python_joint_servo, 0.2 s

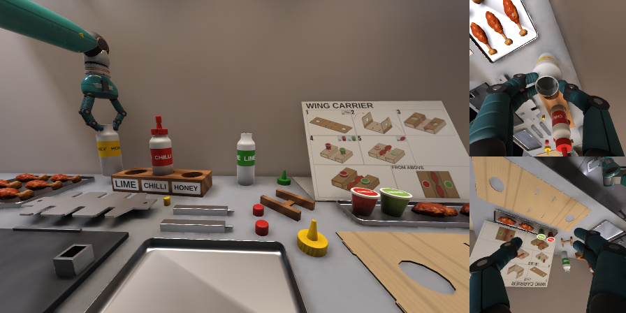R joints 94 86 -51 103 -65 81 68, 492 -237 249, 18 41 -89, -91 41 1, 82, tips 0 -50 145, 12 49 147, -12 49 147. L joints 96 112 -84 64 -72 94 -22, 347 699 190, 1 -1 -100, 100 8 1, 27, tips 0 22 145, 12 -22 146, -12 -21 146. Torso joints 444. Base. Head 37 11. Camera 180 56 190, 79 59 -19, 60 -80 0
right.servo_j([1.634, 1.501, -0.894, 1.802, -1.128, 1.421, 1.196])
right.gripper.move(0.082)
right.move_thumb(0.000, -0.050, 0.145)
right.move_index(0.012, 0.049, 0.147)
right.move_middle(-0.012, 0.049, 0.147)
left.servo_j([1.670, 1.956, -1.458, 1.110, -1.254, 1.632, -0.378])
left.gripper.move(0.027)
left.move_thumb(0.000, 0.022, 0.145)
left.move_index(0.012, -0.022, 0.146)
left.move_middle(-0.012, -0.021, 0.146)
torso.move(0.444)
base.move(0.000, 0.000, 0.000)
head.move(0.640, 0.191)

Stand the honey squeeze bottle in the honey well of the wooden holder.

right.gripper.move(0.083)
left.servo_j([1.720, 2.000, -1.360, 1.250, -1.294, 1.735, -0.168])
left.gripper.move(0.012)
left.move_thumb(0.000, 0.014, 0.142)
left.move_index(0.012, -0.014, 0.144)
left.move_middle(-0.012, -0.014, 0.144)
